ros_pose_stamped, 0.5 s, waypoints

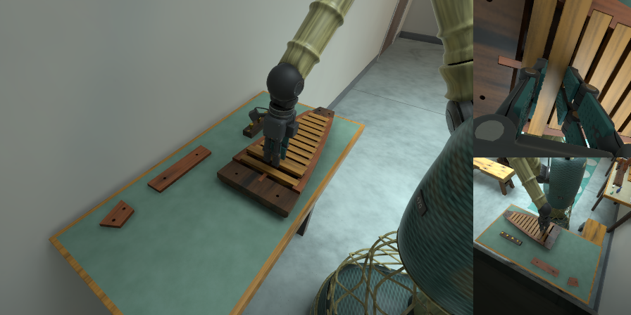R 549 -110 86, 1 -1 -100, -35 -94 1, 23. Base. Camera 492 467 587, 22 -71 -67, -96 -29 0
pose: {position: {x: 0.5490, y: -0.1097, z: 0.0857}, orientation: {x: 0.984, y: -0.177, z: 0.005, w: 0.005}}
gripper: {position: 0.0234}
base: {forward: 0.0000, left: 0.0000, turn_left: 0.000}

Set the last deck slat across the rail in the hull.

pose: {position: {x: 0.5494, y: -0.1105, z: 0.0832}, orientation: {x: 0.984, y: -0.177, z: 0.005, w: 0.004}}
gripper: {position: 0.0015}
base: {forward: 0.0001, left: 0.0001, turn_left: 0.000}
